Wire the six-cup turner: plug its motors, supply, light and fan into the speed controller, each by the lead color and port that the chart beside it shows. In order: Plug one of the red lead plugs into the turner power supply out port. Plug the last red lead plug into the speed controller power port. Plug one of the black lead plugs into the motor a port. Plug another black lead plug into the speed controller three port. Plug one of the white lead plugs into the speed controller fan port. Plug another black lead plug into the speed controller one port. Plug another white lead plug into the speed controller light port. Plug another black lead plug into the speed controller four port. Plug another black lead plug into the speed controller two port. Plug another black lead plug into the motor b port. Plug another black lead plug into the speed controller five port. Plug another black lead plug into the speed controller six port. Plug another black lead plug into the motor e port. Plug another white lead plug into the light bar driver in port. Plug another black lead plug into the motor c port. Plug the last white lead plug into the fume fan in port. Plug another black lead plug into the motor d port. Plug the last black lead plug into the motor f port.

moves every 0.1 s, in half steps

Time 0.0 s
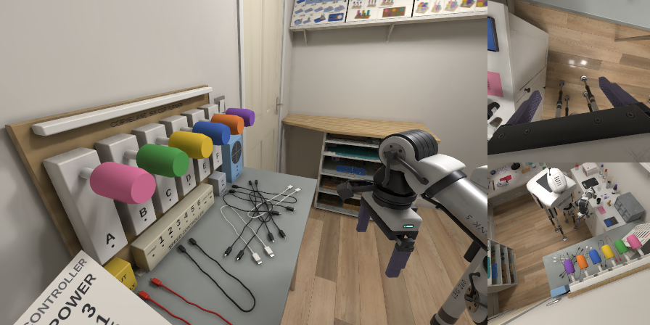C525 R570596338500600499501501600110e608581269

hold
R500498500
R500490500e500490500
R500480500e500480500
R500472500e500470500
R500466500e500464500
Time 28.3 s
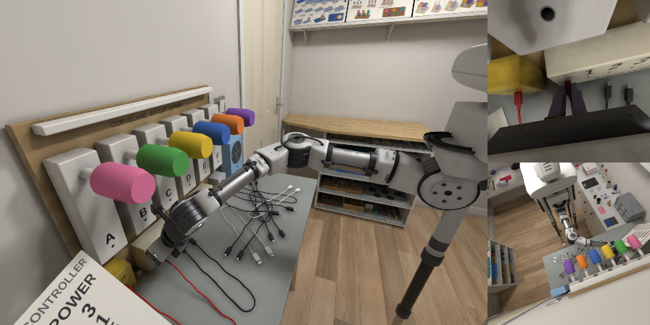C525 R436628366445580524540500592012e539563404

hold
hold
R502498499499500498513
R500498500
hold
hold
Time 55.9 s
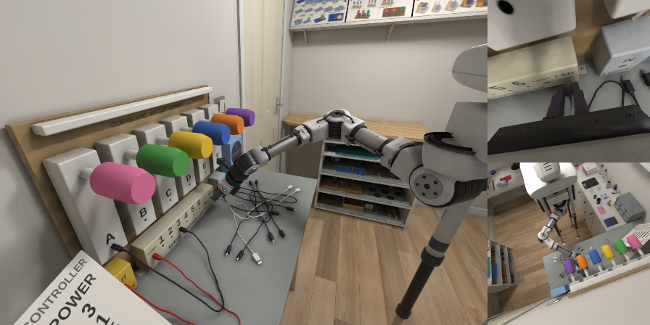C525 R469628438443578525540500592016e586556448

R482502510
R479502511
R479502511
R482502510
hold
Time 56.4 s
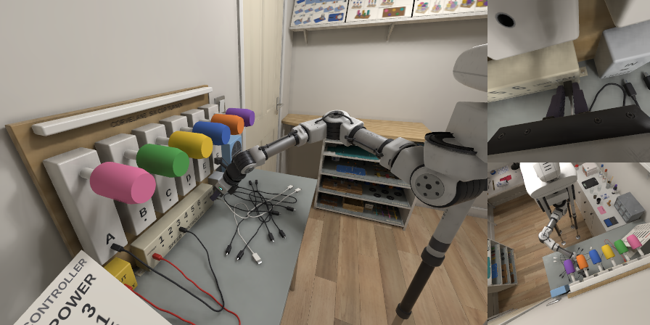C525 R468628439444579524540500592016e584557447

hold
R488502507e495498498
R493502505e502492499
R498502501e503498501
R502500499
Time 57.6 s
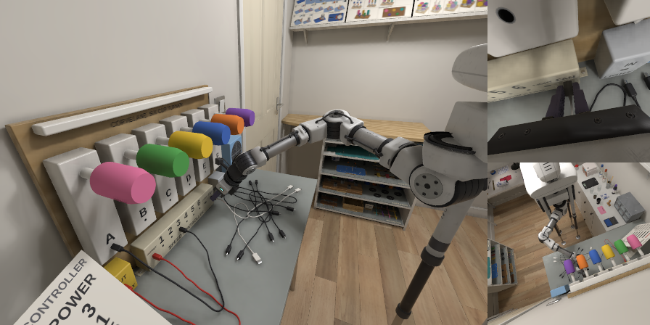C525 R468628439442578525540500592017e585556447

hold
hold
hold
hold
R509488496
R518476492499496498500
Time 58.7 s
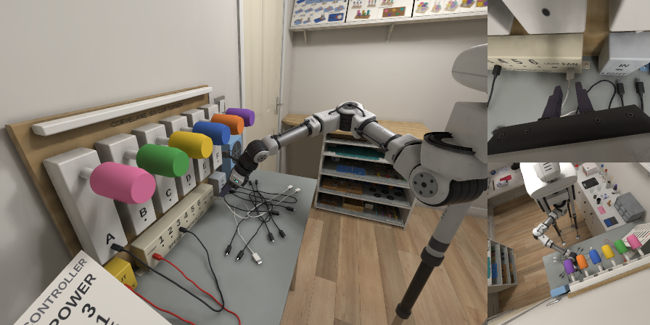C525 R478621435440580505509500600026e597550450

R543500488500442496500
R545506487500440496500
R546508487499440494500
R545508487502440495500
R545506487502440495500e520544507
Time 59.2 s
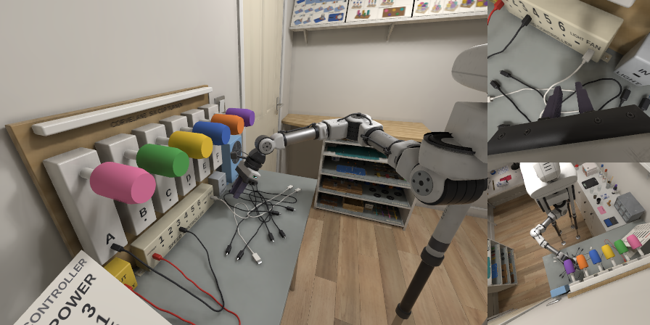C525 R489622432447582478461500592026e609561454

R543506488502440495500
R541506489503440497500
R539506490503442497500e492530501
R539506490505442496500e485516500
R538506488505440496500e481512497
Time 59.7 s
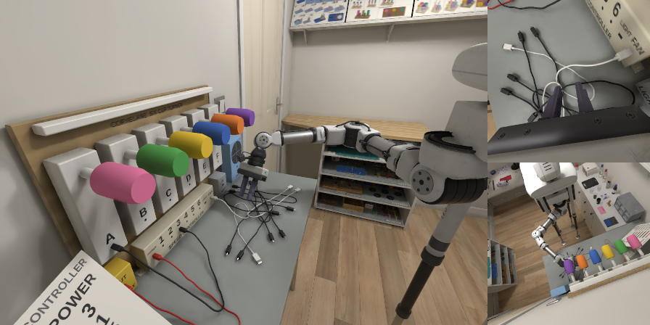C525 R500623429468584457420500559026e609569455

R538508488505440496500e477508497
R537504489506442498500e472500497
R535502491506442498500e474498496
R535500490504440498500e472498495
R534500492504442500500
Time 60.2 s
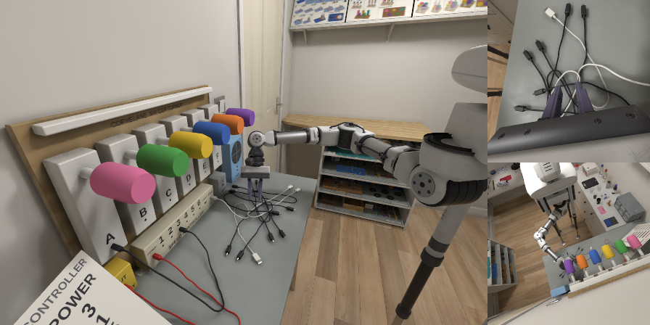C525 R510624427495587451400500509026e602571454

R533500490506442499500
R534500492506442499500e476494495
R533500490504440500500e479492496
R532500493505442502500e481488495
R529500492505442502500e485488496
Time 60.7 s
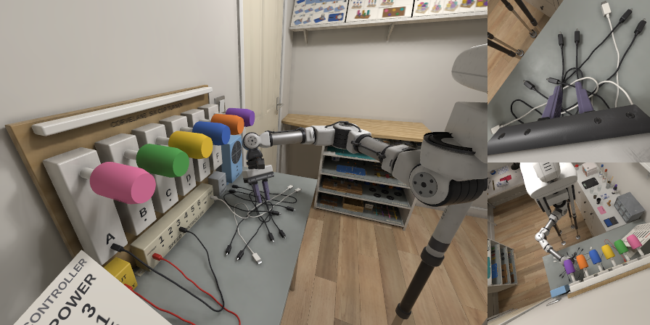C525 R518624425519589459410500457026e597569452

R529500492505442502500e485488496
R528500494503442503500e488490497
R526500495503442503500e489474496
R520500496503442503500e484462494
R516502497503442503500e489470494
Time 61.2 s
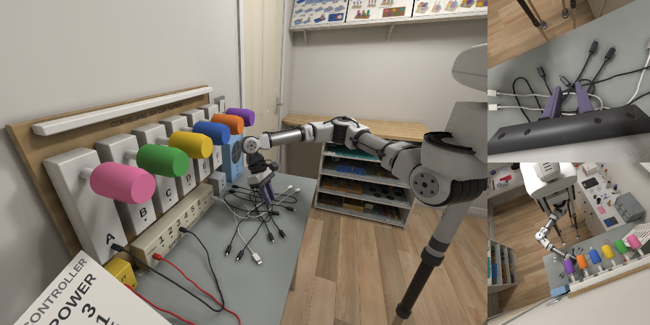C525 R526624423535591479449500414026e594563451

R507504501502442506500e487486495
R498504505502444504500
R491504508502452504500
R488506507501464502500
R492504506501482502500
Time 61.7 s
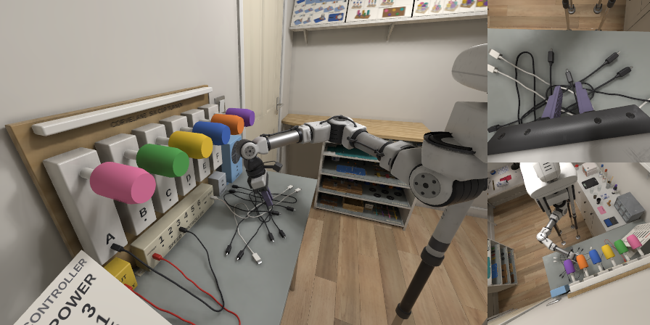C525 R524625424538593496489500401026e589562450

hold
hold
R500500500500500500500
R502502499
R507510497499500498500
R515522496498500496500e505504502
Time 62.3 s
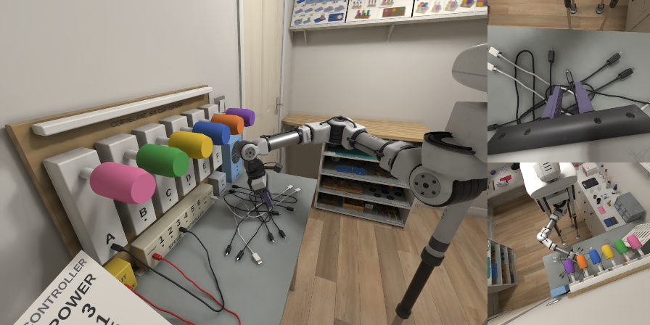C525 R525627424538592496490500401026e589563450

R520532496500502496500
R522534495500502496500
R520532496
R514526498
R510520498
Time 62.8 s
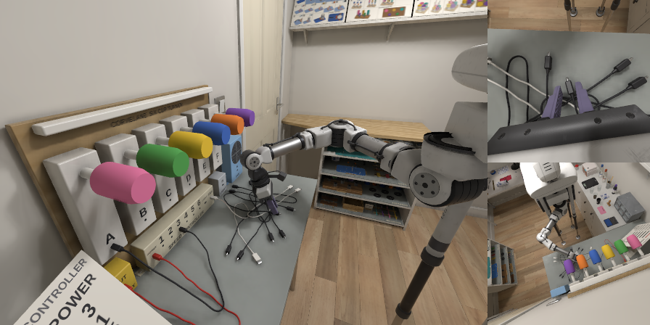C525 R530635423540591496489500401026e592566451

R506516499
hold
R500502500
R500500500500500500474
hold
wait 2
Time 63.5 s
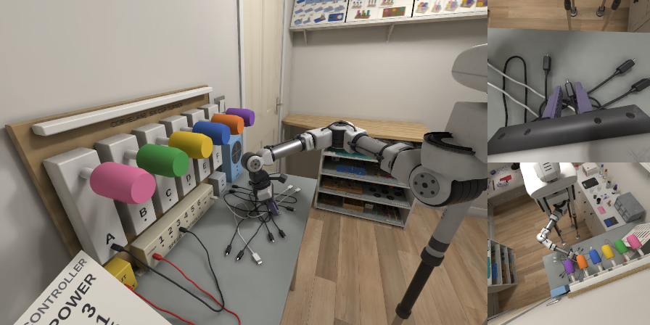C525 R531636423540591495489500401017e592567451

hold
hold
hold
hold
R501486487500504500500
R502472473499512498500
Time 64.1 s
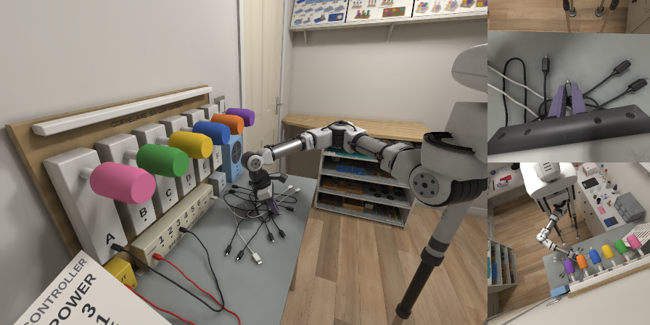C525 R531634421540591495487500401011e592567451

R507460460499526498500e504480500
R508456449498540496500e504478500
R507460440498550496500e510486502
R502468438498558496500e510492502
R493480438497560497500e510496502
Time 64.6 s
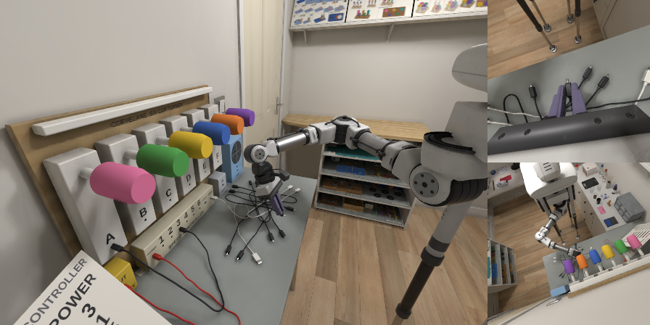C525 R532625407537590478447501415011e594563451

R482490438496560495500
R471496438496560495500
R464498437497560497500e496510500
R462498436496562500500e497500499
R458500437496562500500e497500499
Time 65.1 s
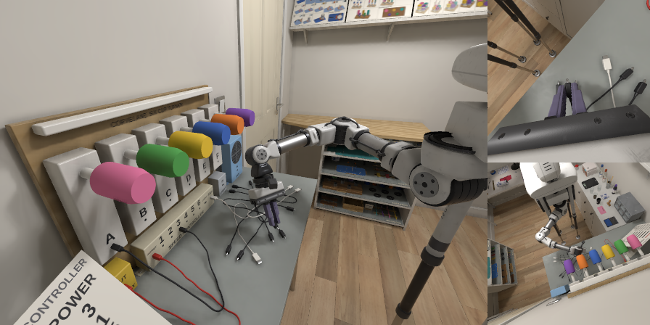C525 R524624390521588458411500455011e593564451

R451498441496560500500e492498497
R445492443496560500500e487492495
R442490446496560500500e484490494
R440490452494560501500e487484495
R444492455494562502500
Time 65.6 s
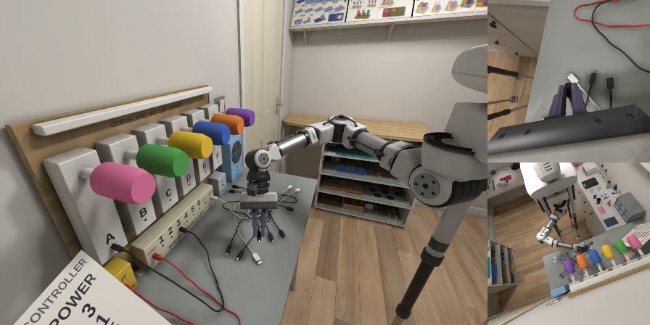C525 R509622376496586449400501509011e590562450

R448494455496562502500
R447494457496560502500
R443496463496560502500e475450482
R436494468497560503500e464436472
R430494473498560505500e455428461
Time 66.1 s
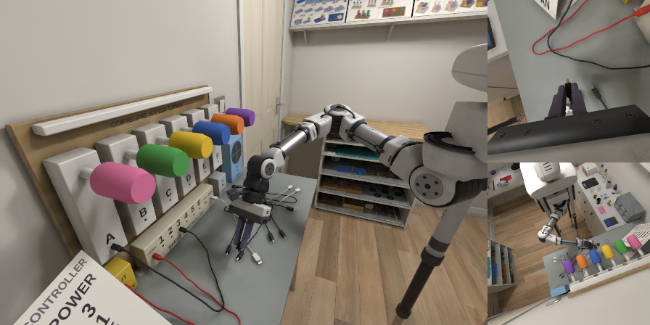C525 R496621367471585455417501555011e583551445

R429494481498560505500e452446460
R428494489497562503500e455472465
R428496500497562503500e453502472
R428498509498562505500e453508472
R431500517499562507500e454502470
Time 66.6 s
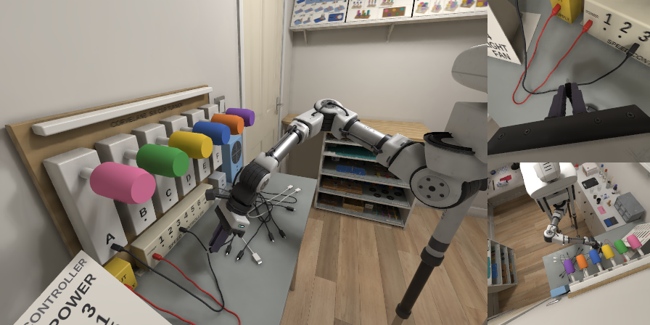C525 R475620365447582478463501593011e571545437

R433500522501562506500e452500464
R436502528502562504500e448504459
R436504534502562504500e446508456
R436506538502560506500e448512455
R439506539502558506500e449516452
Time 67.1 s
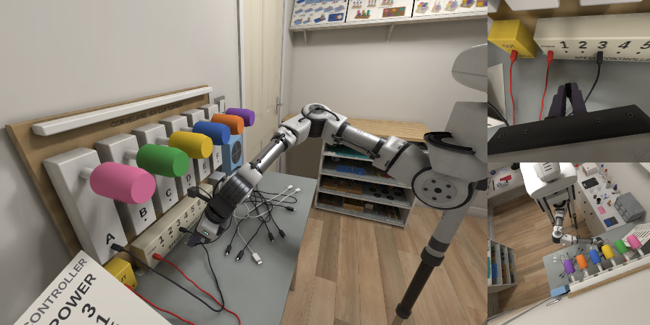C525 R458621372441580510517501598011e558547426

R450506535502550504500e455516456
R462506527502540504500e465514463
R478502516503522501500
hold
hold
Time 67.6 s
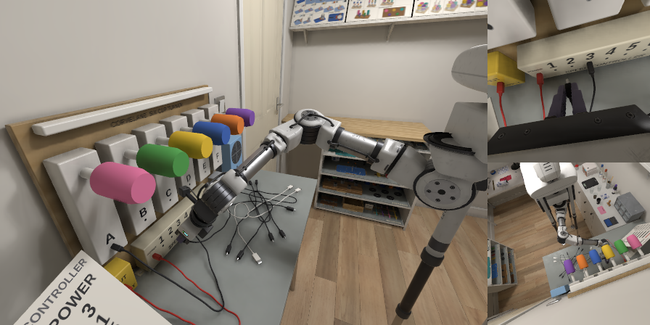C525 R452622377444579525540500592011e550549418

hold
hold
R489504494
R479508487
R471516482
R468520481
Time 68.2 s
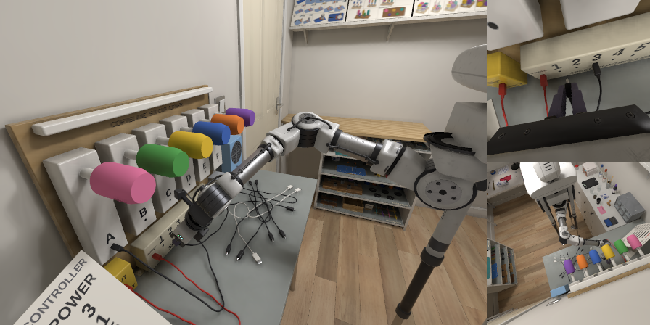C525 R448623375444579524540500592011e547552415

R471522488
R475520498
R480514504
R483508507
R484502509e495502493
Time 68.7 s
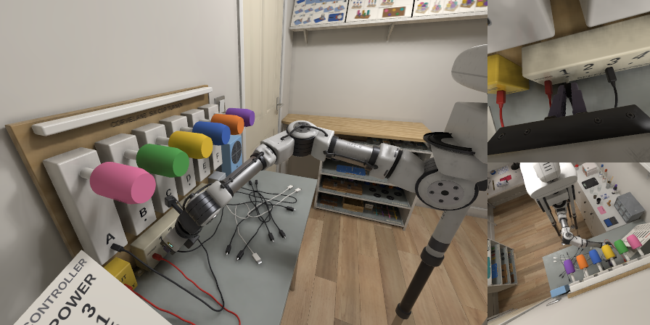C525 R442628374444579524540500592011e544557411

R483500507e494500492
R482498508e494502492
R480502509e495506493
R478502509499500503500
R478502509
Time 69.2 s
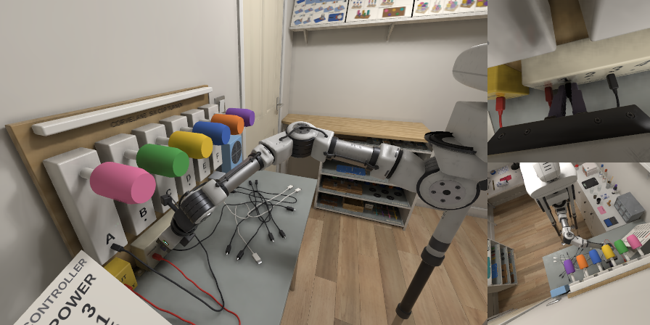C525 R439627375445580524540500592011e543557410

hold
hold
R483502507
R487502506
R496502502
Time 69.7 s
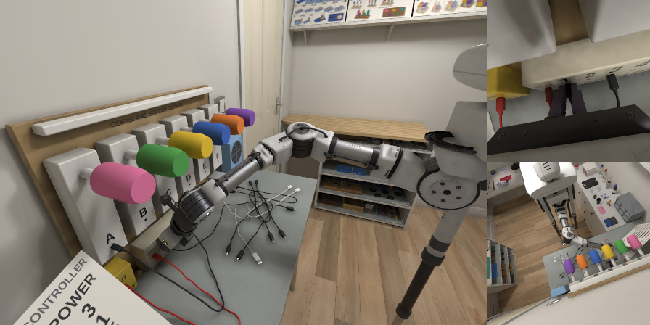C525 R439628375445580524540500592011e543557410

R502500499
R502500499
R502500499
hold
hold
hold
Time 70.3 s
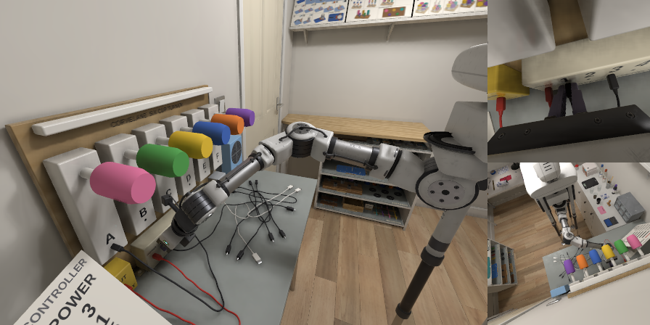C525 R439628375443579524540500592011e543557411

R500500500500500500513
hold
hold
hold
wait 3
R509488496
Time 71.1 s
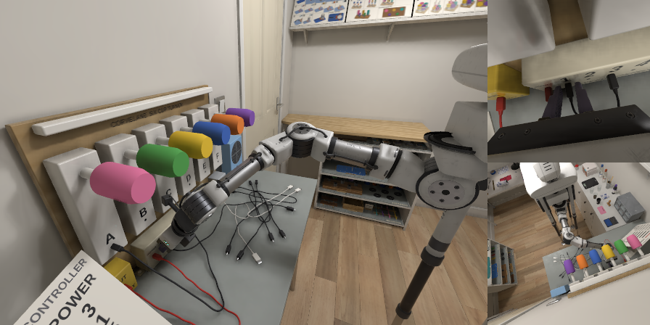C525 R439628375443579524540500592024e543557411

R523474497500504500506
R544466507500512500500e518464516
R562468523500520500500e526458526
R578476545500532500500e534460533
R589482566499542498500e538466538
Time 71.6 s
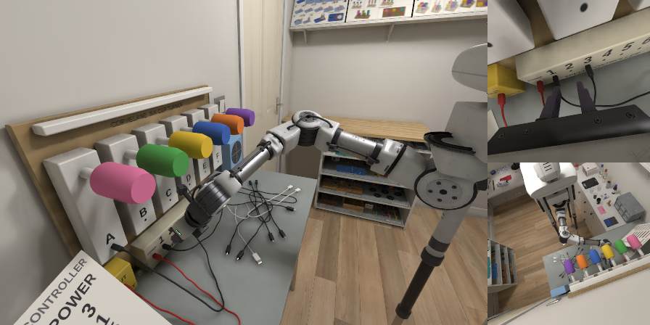C525 R452620379447579532552501585030e549549416

R592490578499548498500e540470537
R590490583500550500500e540474537
R589494586502550499500
R591496585499550498500e541508545
R591498585499550498500e545516548
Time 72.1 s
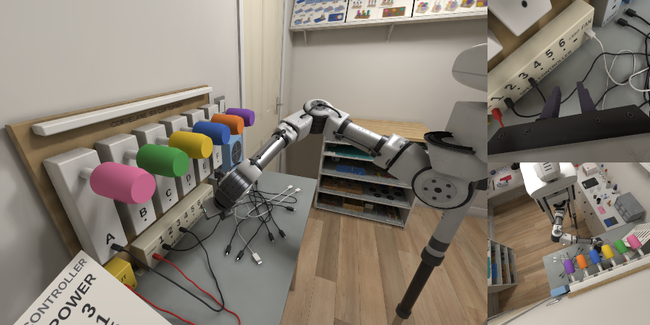C525 R475618401466579551583501555030e560544427

R592500587499550498500e547506543
R591502585502550499500e546498537
R591502585502550499500e550494535
R590506583499550498500e554494535
R592508583499548498500e555496533
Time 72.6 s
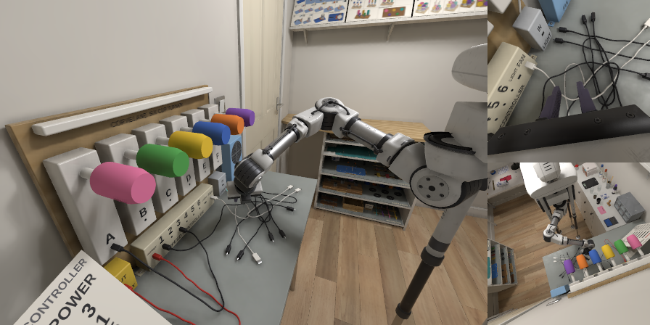C525 R499618423491579561599501514030e573544438

R591508581499548498500e555500531
R590508579500548500500e556500530
R588510580500548500500e557500528
R588512580502546499500
R588514578500546500500
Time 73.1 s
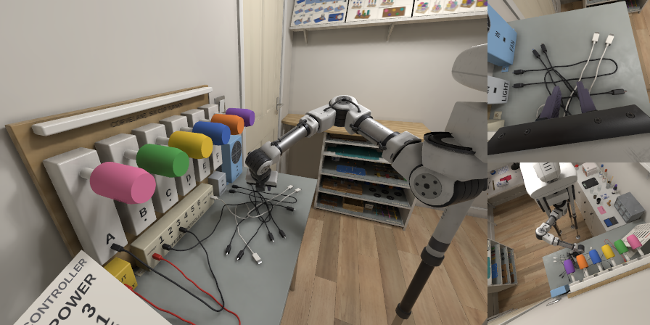C525 R523620444517579559596501471030e589544446

R587516576499546498500e559504521
R584520575499544498500e551494513
R577522569500542500500e546498511
R564522558500536500500e538510512
R547520543502526499500e528512510
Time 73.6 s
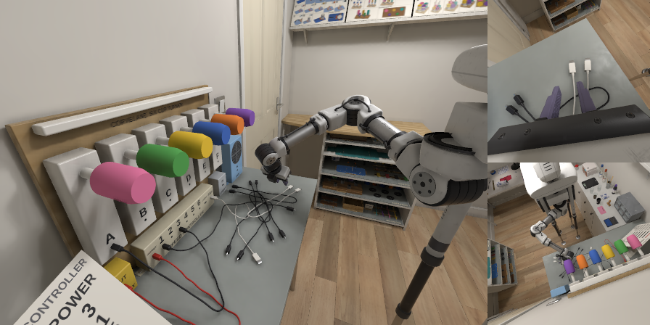C525 R543626462538579548578500437030e603545450

R525514522502514499500
hold
R500500500
hold
R503500501
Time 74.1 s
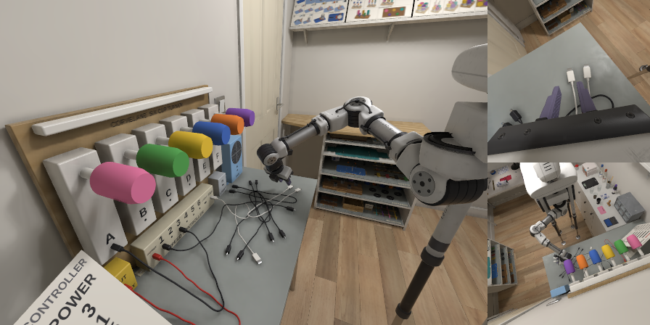C525 R547627465542579546573500432030e604546451

R509510505
R515520511
R522530515
R522534517
R520532516
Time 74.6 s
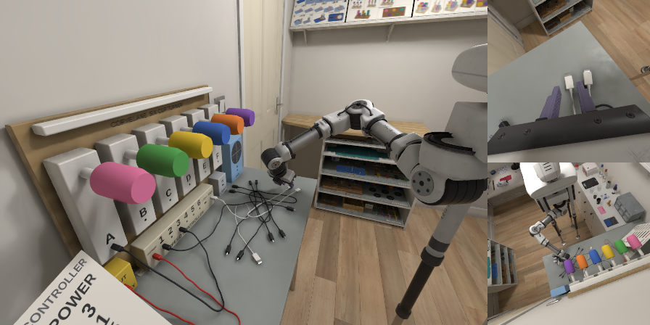C525 R551634468542579546574500432030e607549452

R514526513
R511518511
R508514508e503502501
R504508505e500498500
hold
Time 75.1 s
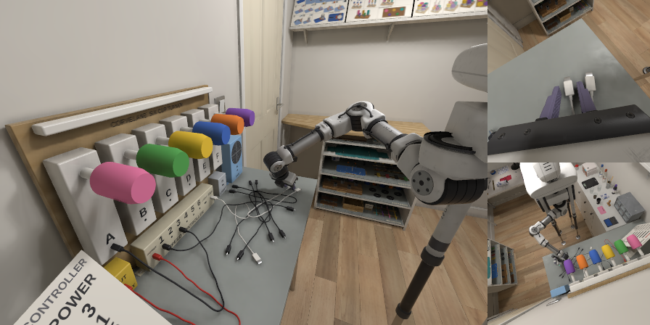C525 R553638471542579546574500432030e609551453

hold
R500500500500500500469
hold
hold
hold
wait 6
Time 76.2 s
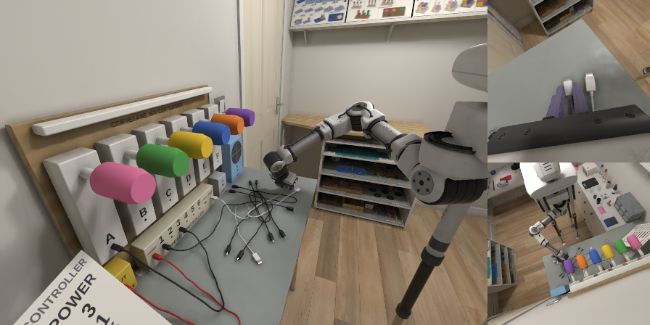C525 R553638471542579546574500432016e609551453

hold
hold
R496484495
R492466491498498501500
R486442487500488500500
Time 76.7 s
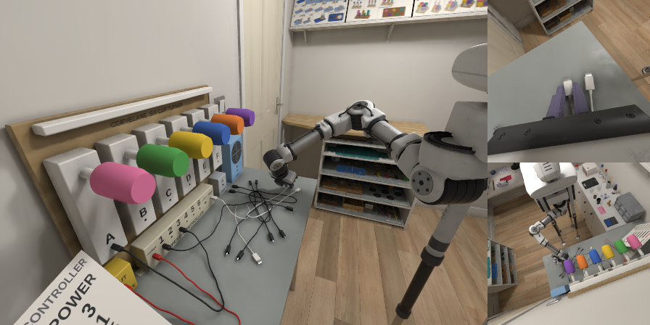C525 R553634470541579546574500433016e609549453

R477428482500476500500e507448486
R463422475500460500500e506442482
R450424469499450498500e511462489
R437432464499444498500e505486496
R427444462500444500500e497494497
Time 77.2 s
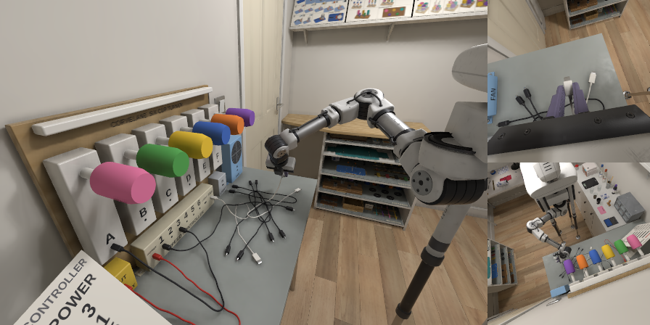C525 R544617464525579556591500459016e611539450

R417456459500442500500e488512503
R412464457500442500500e482514503
R409474456500444500500e476506499
R408480457501442502500e472504497
R406488458501442502500e474530505
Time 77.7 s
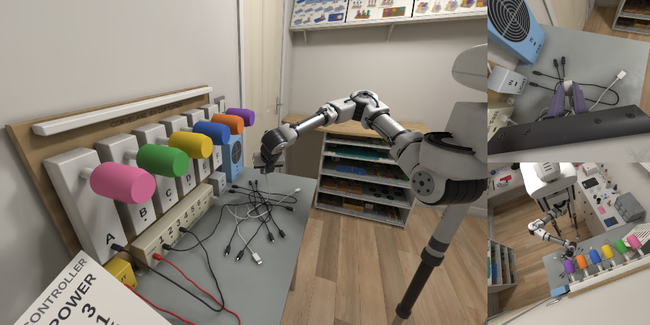C525 R519606451491579561599500516016e606541449

R406496458500442500500e473540507
R406504458500442500500e471532504
R408512457501442502500e472526501
R411524460499442503500e474528500
R414536463498442501500e477532501
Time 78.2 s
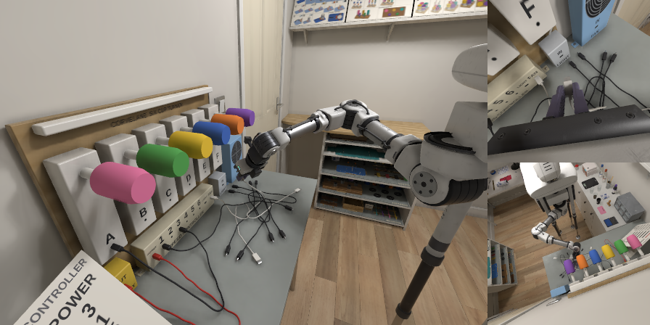C525 R494608440461579548577500564016e598549450

R421548468498444501500e477538501
R428556474500446500500
R445554482500454500500
R461546491499466503500
R481528497499482503500
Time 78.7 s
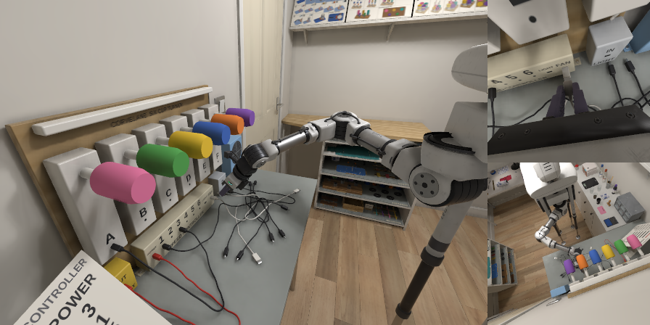C525 R477621434445579526543500590016e593560451

R494510501
R500500500500498500500
R500500500
hold
hold
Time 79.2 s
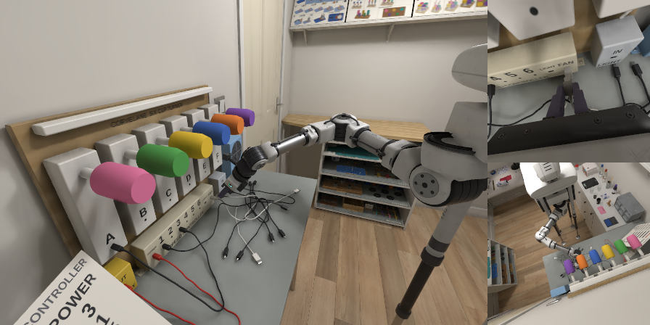C525 R477622434443579524540500592016e593561451

hold
R492504491
R482506479501500502500e477500492
R474510470502500504500
R470514470502500504500
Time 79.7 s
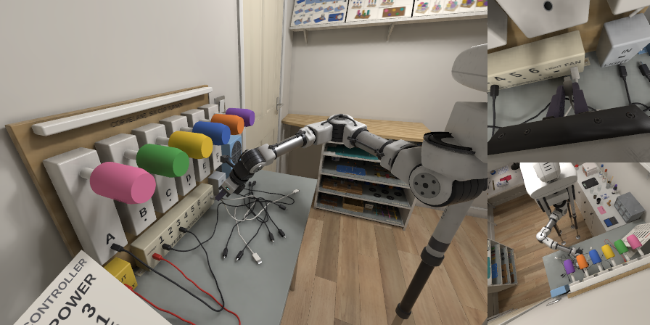C525 R473623430442578525540500592016e589561450

R471520478
R474522489501500502500
R478518499
R481510506
R482504508
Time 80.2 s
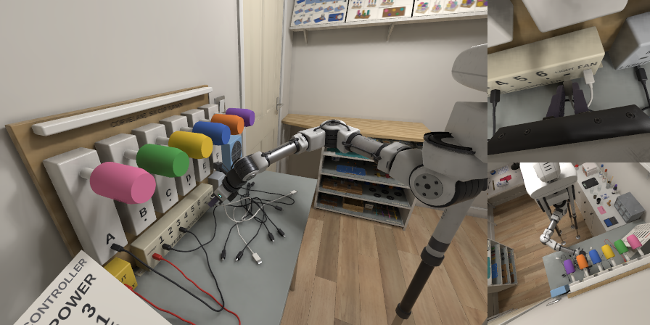C525 R467628428441577525540500592016e583565447

R482502508e486496493
R483500507
R480500509
R480500509
R480502509
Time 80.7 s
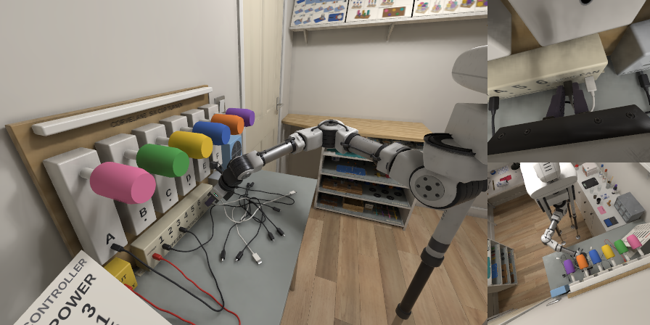C525 R464628429442578525540500592016e580565446

hold
hold
hold
R494500502
R502500499
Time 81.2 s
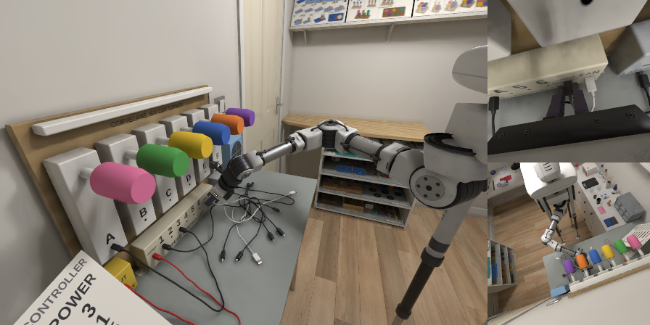C525 R464628429443578525540500592016e580565446

R504500498
hold
hold
R502500499500500500513
R500500500
hold
